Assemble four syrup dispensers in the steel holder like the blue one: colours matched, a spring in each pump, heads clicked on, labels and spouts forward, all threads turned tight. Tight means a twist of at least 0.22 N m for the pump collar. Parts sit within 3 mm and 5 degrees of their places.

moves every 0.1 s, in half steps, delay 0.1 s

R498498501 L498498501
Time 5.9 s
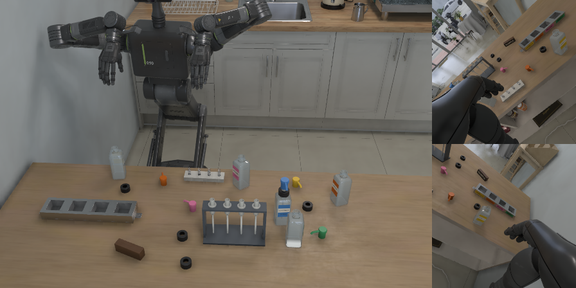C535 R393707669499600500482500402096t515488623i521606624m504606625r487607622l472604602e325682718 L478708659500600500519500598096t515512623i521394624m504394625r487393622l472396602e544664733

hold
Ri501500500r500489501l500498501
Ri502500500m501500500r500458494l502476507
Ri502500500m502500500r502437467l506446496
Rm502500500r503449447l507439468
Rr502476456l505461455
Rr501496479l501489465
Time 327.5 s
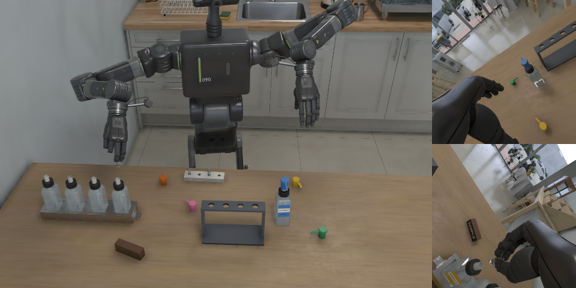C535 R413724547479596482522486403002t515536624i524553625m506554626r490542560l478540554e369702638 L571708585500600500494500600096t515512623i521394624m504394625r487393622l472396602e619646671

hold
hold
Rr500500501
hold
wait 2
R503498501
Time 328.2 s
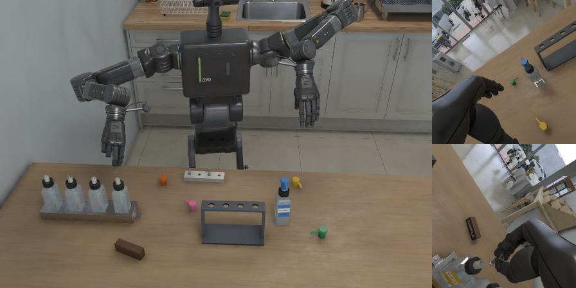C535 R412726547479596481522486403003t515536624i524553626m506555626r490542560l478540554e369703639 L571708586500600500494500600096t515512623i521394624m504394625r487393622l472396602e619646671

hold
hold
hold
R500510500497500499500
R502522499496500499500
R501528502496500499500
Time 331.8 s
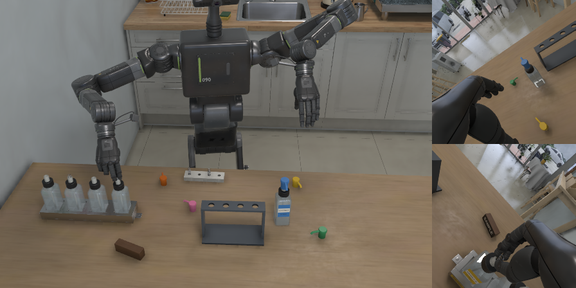C535 R411740545501600496520496402002t515536624i524553626m506554625r490542561l479540555e369706639 L571708586500600500494500600096t515512623i521394624m504394625r487393622l472396602e619646671

Rt501502500i499499500m500499500
Rt500501500i500500501m500500501
Rt500499500i500501500m500501500
Rt500498500i500502500m500502500
Rt500498500i500503500m500503500
Rt500497500i500503500m500504500
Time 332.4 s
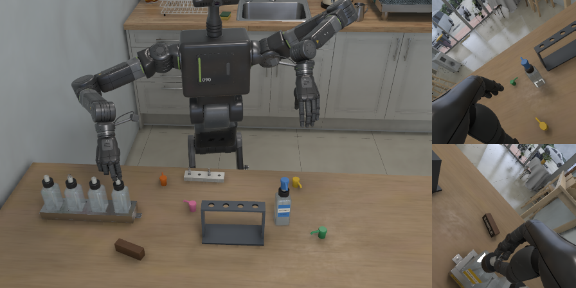C535 R411740545501600496520496402005t515534625i524554626m506555625r490542561l479540555e369706639 L571708586500600500494500600096t515512623i521394624m504394625r487393622l472396602e619646671

Rt500492500i500511499m500512500r500500502l500500502
Ri500511499m500514500l500499502
Rt500496500m500513500l500499503
Rm500503500r499500502
Rm500498500l500500502
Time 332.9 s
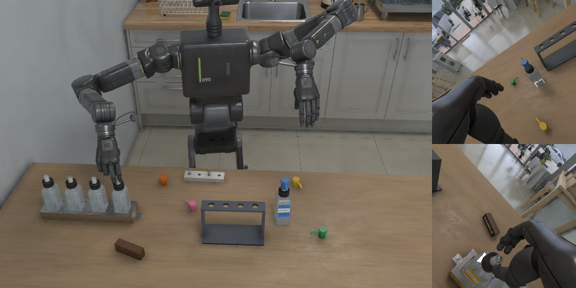C535 R411740545501600496520496402026t515526625i524566625m506569625r490542563l479539557e369706639 L571708585500600500494500600096t515512623i521394624m504394625r487393622l472396602e619646671

hold
Rr500499501
R501494502
R503482501r500499501
R503462503500498500500r500499501
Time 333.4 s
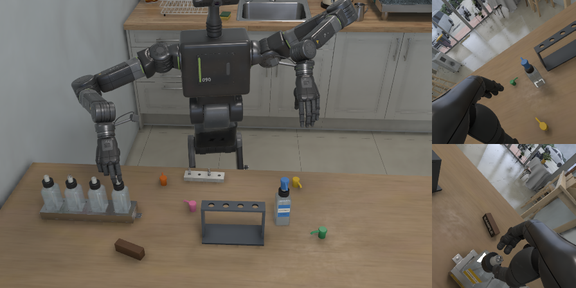C535 R411740545501600496520496402025t515527625i524567625m506567625r490541565l478539559e369706639 L571708585500600500494500600096t515512623i521394624m504394625r487393622l472396602e619646671

R513450512500496500500
R529450526500492500500
R544468539501488502500e494484506
R554500550503484501500
R565530562502482499500
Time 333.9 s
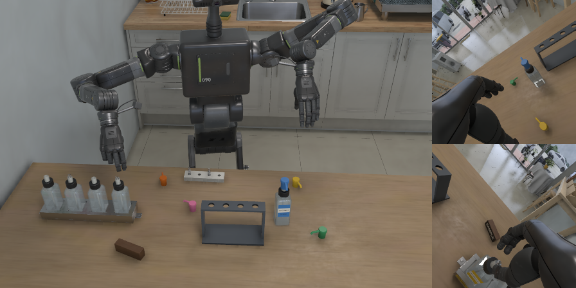C535 R418730551500600496527497404025t515527625i524567625m506567625r490540566l478539559e368703640 L571708585500600500494500600096t515512623i521394624m504394625r487393622l472396602e619646671

R577552572502480499500
R584558578502476499500
R584560578503476501500
R586560579503476501500
R586562579502476499500
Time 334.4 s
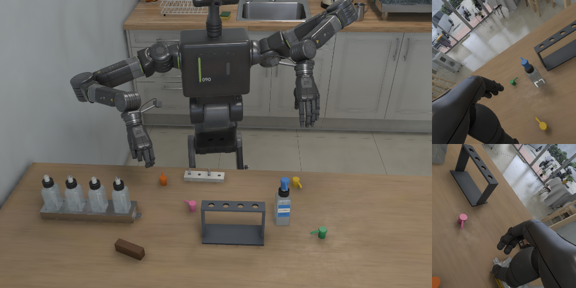C535 R436743569500600498544498410025t515527625i524567625m506567625r490540566l478539559e367706643 L571708586500600500494500600096t515512623i521394624m504394625r487393622l472396602e619646671

R586562577502476499500
R586562579503476501500
R582558574503476501500
R577554570502478499500e529546479
R560548555500484500500e524538483
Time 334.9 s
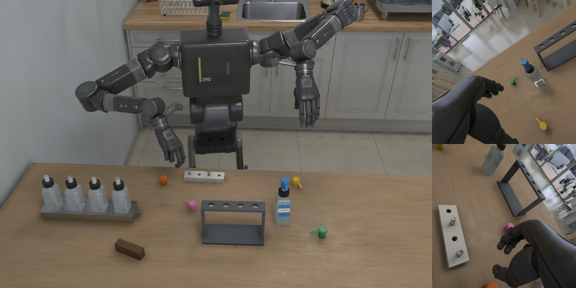C535 R461761591500600500564500423025t515527625i524567625m506567625r490540566l478539559e373719639 L571708586500600500494500600096t515512623i521394624m504394625r487393622l472396602e619646671

R536542534500490500500
R517530517500494500500
R504516505
hold
hold
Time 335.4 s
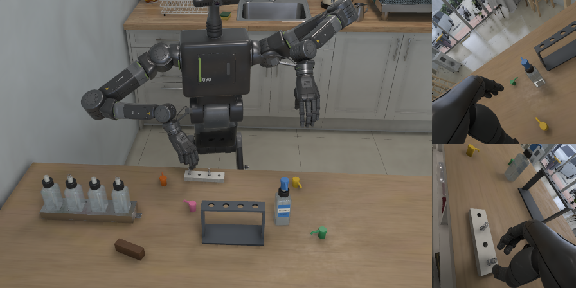C535 R468769598500600500569500428025t515527625i524567625m506567625r490540566l478539559e375723638 L571708586500600500494500600096t515512623i521394624m504394625r487393622l472396602e619646671

hold
hold
hold
R500496500
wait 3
R500506500t500506500i500495500m500496501
R500516500
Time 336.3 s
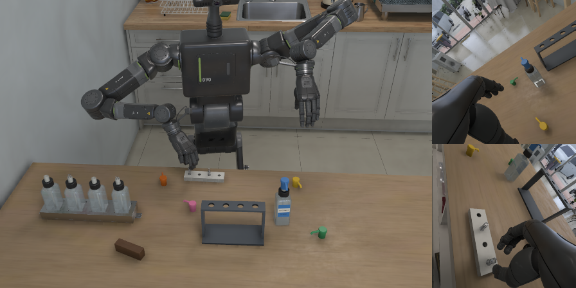C535 R468769598500600500569500428025t515527625i524567625m506567625r490540566l478539559e375723638 L571708586500600500494500600096t515512623i521394624m504394625r487393622l472396602e619646671

R498522501t500506500i500495500m500495500
R498522501t500505500i500495500m500494500
R500518500t500505500i500495500m500494500
R500512500t500505500i500495500m500495500
R500506500t500505500i500494500m500494500
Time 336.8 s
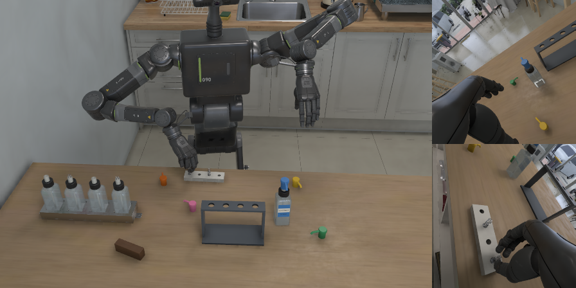C535 R468774598500600500569500428007t515536625i524558626m506558626r490540566l478539559e376725639 L571708586500600500494500600096t515512623i521394624m504394625r487393622l472396602e619646671

Rt500505500i500494500m500494500
Rt500502499i499499499m500499499
Rt500507497i499498499m500498498r500500499l501500499
Rt500508497r500500497l501500497
Ri499497499m500497499
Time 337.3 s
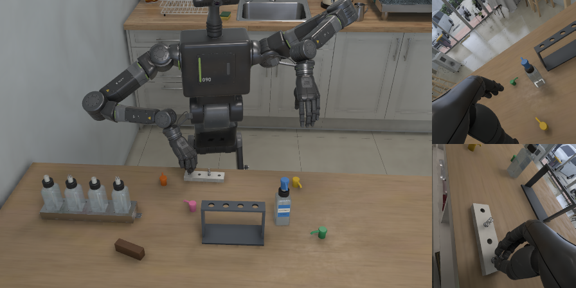C535 R468775598500600500569500428003t515538625i524556626m507556626r490540566l479539559e376725639 L571708586500600500494500600096t515512623i521394624m504394625r487393622l472396602e619646671

R500496500r500500497
R500482500m499496498r500500497l500500498
R497464499
R487450494501502502500
R472442489i499496499r500501498l500501499
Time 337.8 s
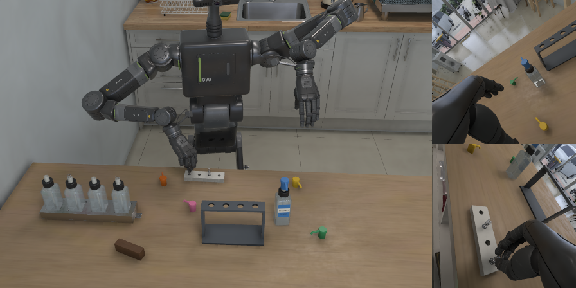C535 R468770598500600500569500428002t515539624i524556626m506555625r490540561l479539555e375723638 L571708586500600500494500600096t515512623i521394624m504394625r487393622l472396602e619646671

R446446479503504501500
R418454468503508503500
R398458458504510505500t501505499i499497499m500498499r500501499
R390456455504508505500r500501500
R387456454502508506500r500501501
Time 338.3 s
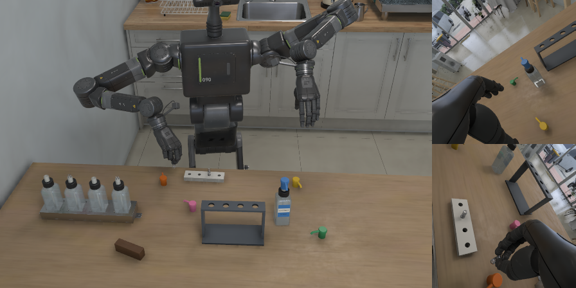C535 R452758591497600502565504424002t515539624i524555626m506555625r490541559l478540554e367710645 L571708586500600500494500600096t515512623i521394624m504394625r487393622l472396602e619646671

R387456452503510508500r500500501
R386454450505510507500
R387454454504510505500
R387456454504510505500
R385454452505510507500t501506498i499496498
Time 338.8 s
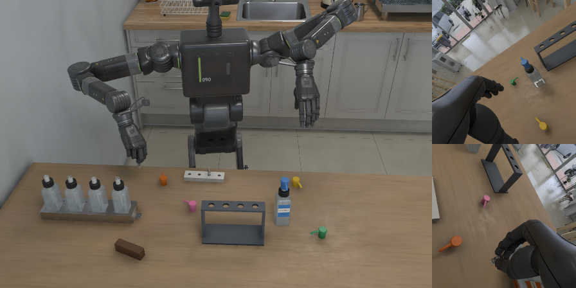C535 R421747579492600506558509419002t515539625i524556626m506555625r490541560l478540554e361699656 L571708586500600500494500600096t515512623i521394624m504394625r487393622l472396602e619646671

R387456454505508507500t501505498
R389456453502508506500t501506498
R389456453504510505500r500500499
R389456453505510507500e510498464
R389456453505510507500
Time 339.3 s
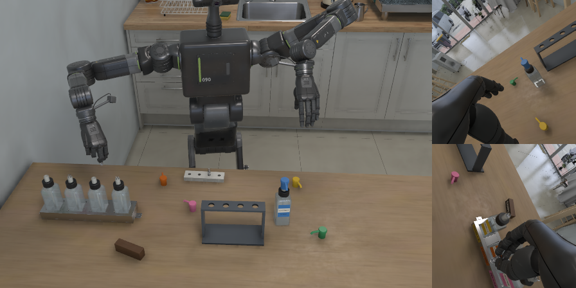C535 R390735566489599510550515415002t515539624i524556625m506555625r490541560l478540554e362697654 L571708586500600500494500600096t515512623i521394624m504394625r487393622l472396602e619646671

R389454451505510507500
R389456453505510507500
R394460455503510508500
R412474462502508506500
R434490471502506506500
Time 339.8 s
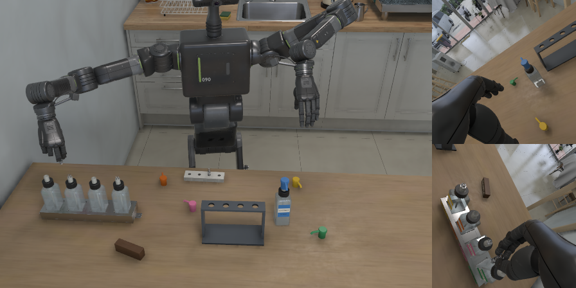C535 R360724554486598515542520411002t515539624i524556625m506555625r490541559l478540554e368696638 L571708585500600500494500600096t515512623i521394624m504394625r487393622l472396602e619646671

R457510482
R475524490501502504500
R489520498t500505498
Rt500505499
R501498502499500503500r500500501
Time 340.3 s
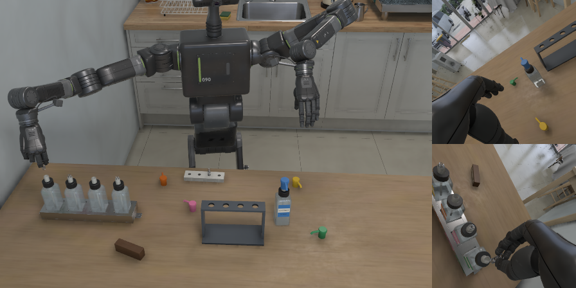C535 R348726549484597518539523411002t515539624i524555625m506555625r490541559l478540554e374694629 L571708585500600500494500600096t515512623i521394624m504394625r487393622l472396602e619646671

Rt501505499i500497500
R503496501i500497499
hold
hold
R504496501
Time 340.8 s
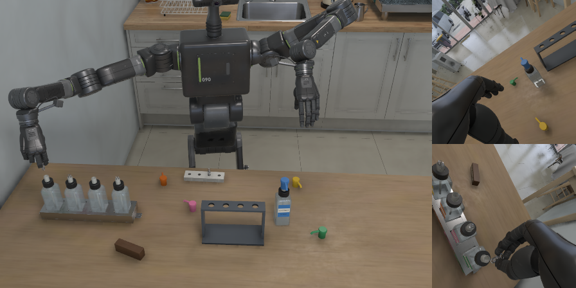C535 R348726549483597517538523410002t515538625i524555625m506555625r490541560l478540554e373694629 L571708585500600500494500600096t515512623i521394624m504394625r487393622l472396602e619646671

R504494501
hold
R503496503
hold
hold
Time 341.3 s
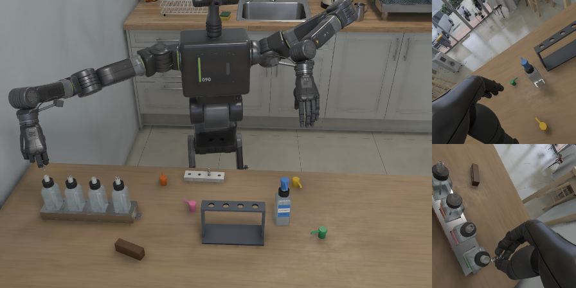C535 R349726549483597517539523411002t515538625i524555625m506555625r490541560l478540554e373694629 L571708585500600500494500600096t515512623i521394624m504394625r487393622l472396602e619646671

R502510499503500503500
R500524500504500505500
R502528499503500503500
R501522502
R503514501
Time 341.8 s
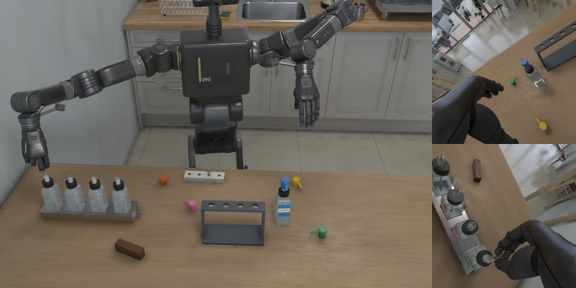C535 R349731549481596520538526411002t515538625i524555625m506555625r490541560l478540554e374696629 L571708585500600500494500600096t515512623i521394624m504394625r487393622l472396602e619646671

R503508501
R506504498
R507500495497500499500
R501500502488500491500
R493502511479500482500
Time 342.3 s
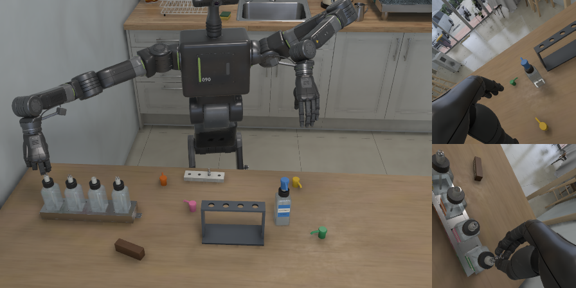C535 R349733548482596519538525411002t515538625i524555625m506555625r490541560l478540554e374697629 L571708585500600500494500600096t515512623i521394624m504394625r487393622l472396602e619646671

R487504517475500479500
R489502517476500481500
R493500511485500488500
hold
hold
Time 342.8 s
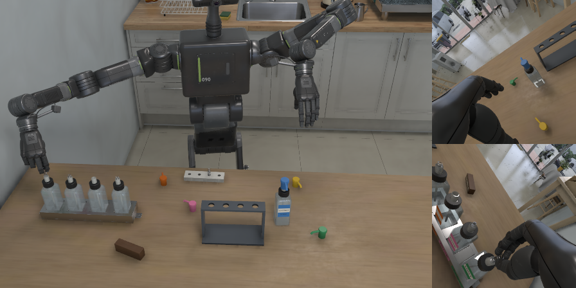C535 R347735551496600501540503408002t515538625i524555625m506555625r490541560l478540554e368700639 L570708586500600500494500600096t515512623i521394624m504394625r487393622l472396602e619646671

Ri499497499m501499500l501500501
R503500501
R499510504497500497500
R498518505494500496500e492500518
R499522504e494504513
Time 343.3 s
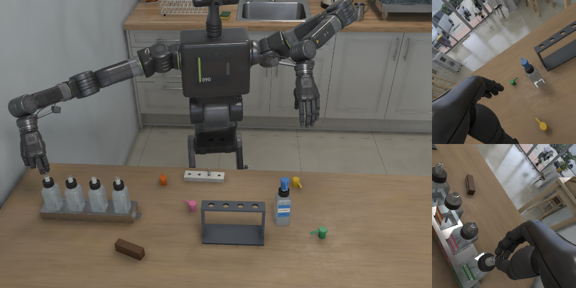C535 R347736551497600500540501408002t515539625i524555625m507556626r490541560l479540555e368701640 L571708585500600500494500600096t515512623i521394624m504394625r487393622l472396602e619646671

R501520502e498506507
R503514501e499504504
Re499500503
R503498501500500500500
hold
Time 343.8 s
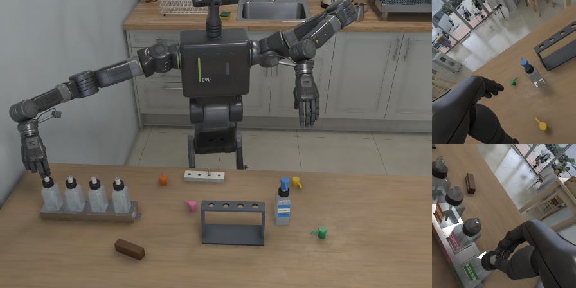C535 R347740551499600499540499408002t515538625i524555625m507556626r490541560l479540555e367701642 L571708585500600500494500600096t515512623i521394624m504394625r487393622l472396602e619646671

hold
hold
R503500501t502505498m499498499
hold
hold
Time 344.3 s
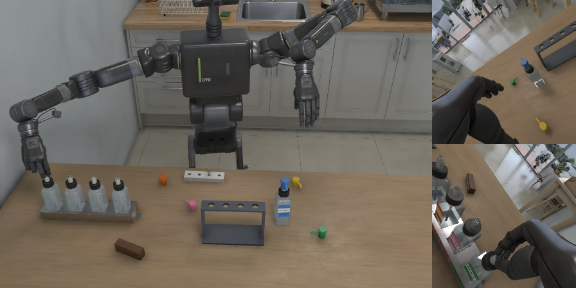C535 R347740551499600499540499408002t515538624i524555625m506556625r490541560l479540555e367702642 L571708586500600500494500600096t515512623i521394624m504394625r487393622l472396602e619646671

hold
Rt501504499i499498499
Rt500501500i500499500m500499500
Rt500499500i500501500m500501500
Rt500499500i500501500m500502500
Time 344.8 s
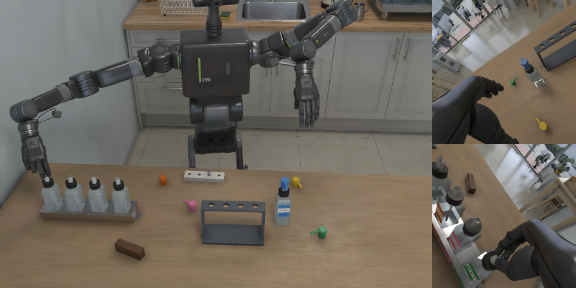C535 R347740551499600499540499408003t515538625i524556625m506555625r490541560l479540555e367702642 L571708586500600500494500600096t515512623i521394624m504394625r487393622l472396602e619646671

Rt500498500i500502500m500503500
Rt500498500i500503500m500504501
Rt500494500i500506500m500507501r500500501l500500501
Rt500491500i500509500m500512501r500500502l500500502
Rm501513501r500499503
